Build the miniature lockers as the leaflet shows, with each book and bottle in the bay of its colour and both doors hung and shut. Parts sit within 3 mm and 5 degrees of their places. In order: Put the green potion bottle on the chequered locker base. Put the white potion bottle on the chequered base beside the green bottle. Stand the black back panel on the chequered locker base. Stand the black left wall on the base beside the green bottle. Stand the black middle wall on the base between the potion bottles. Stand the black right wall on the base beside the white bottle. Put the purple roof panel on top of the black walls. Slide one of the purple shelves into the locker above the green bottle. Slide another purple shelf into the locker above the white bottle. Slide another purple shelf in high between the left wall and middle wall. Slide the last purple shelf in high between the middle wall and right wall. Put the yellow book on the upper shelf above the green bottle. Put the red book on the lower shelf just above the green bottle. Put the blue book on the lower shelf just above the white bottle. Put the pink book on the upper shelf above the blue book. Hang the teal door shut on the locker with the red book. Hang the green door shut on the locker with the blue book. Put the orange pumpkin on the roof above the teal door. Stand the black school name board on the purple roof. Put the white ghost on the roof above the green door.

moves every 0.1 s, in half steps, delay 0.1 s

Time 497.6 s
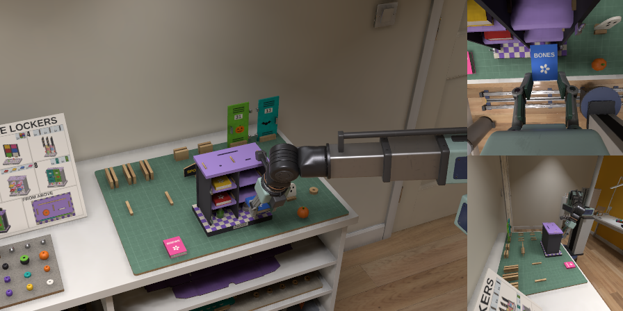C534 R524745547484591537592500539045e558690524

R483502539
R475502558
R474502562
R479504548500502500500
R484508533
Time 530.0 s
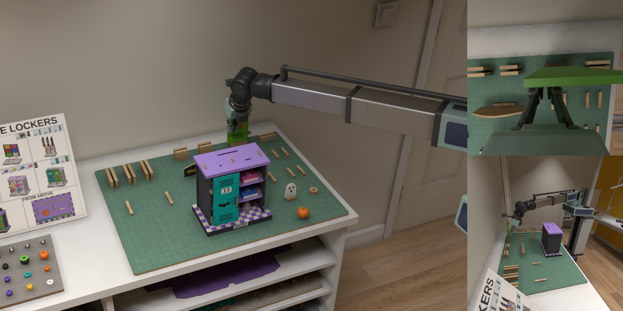C534 R503745651485592537592500538005e533690617

R501468498
R502480497
R505486493
R507486490
R510484485
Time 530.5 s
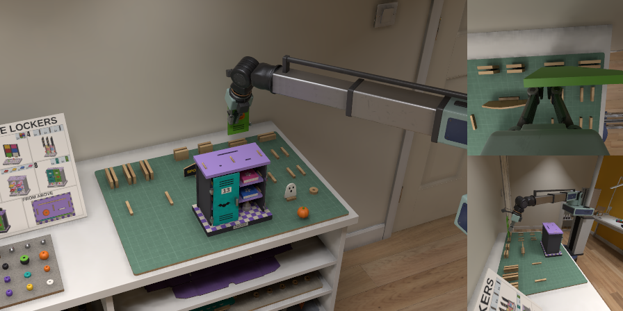C534 R504739651485592537592500538005e533685616

R522474469
R534466448
R550462420
R559466400
R566474387
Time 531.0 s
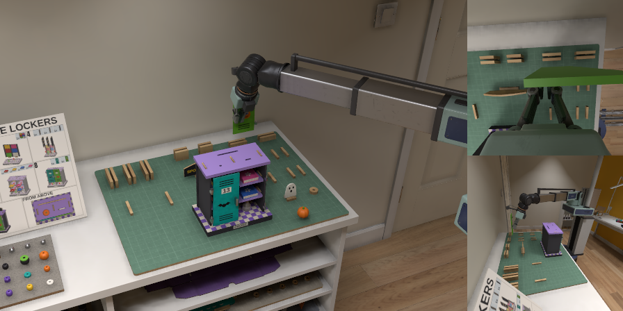C534 R509733643485592537593500538005e539680609

R565482385
R564488383
R560494381
R558500377
R555504375
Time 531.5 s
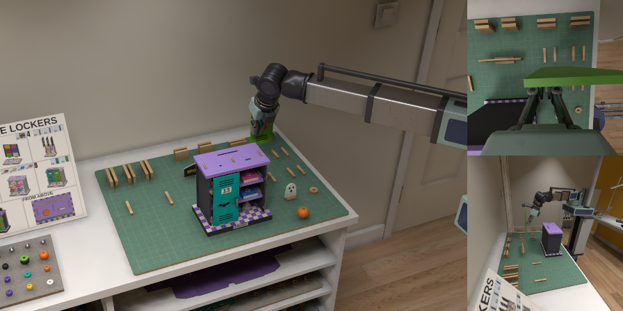C534 R522729618485591537592500538005e553677585

R550508374500500500500
R546512374
R540514372
R533518372
R522522369
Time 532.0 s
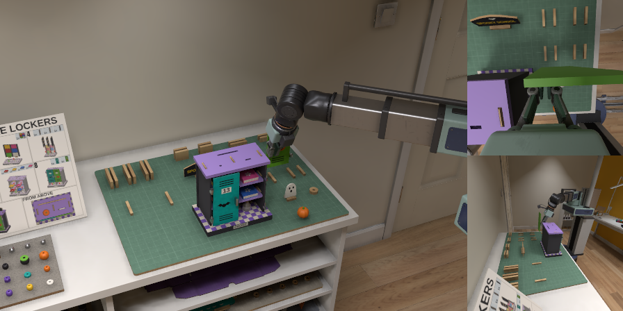C534 R533731591485591538593500538005e565678561

R512526370
R495528370498498499500
R474528375
R445530389
R423532408498498499500
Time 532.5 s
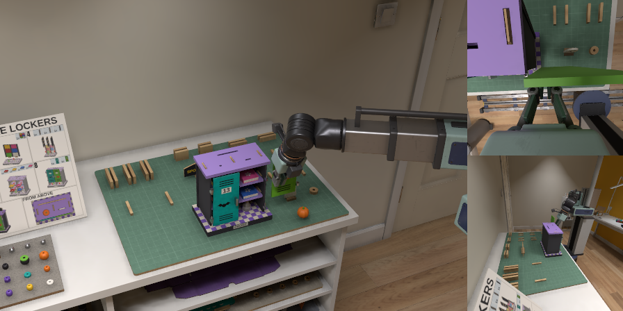C534 R533737560485591538592499539005e565684533

R410528440
R412522469
R432514492499498502500
R456508504
R476506510
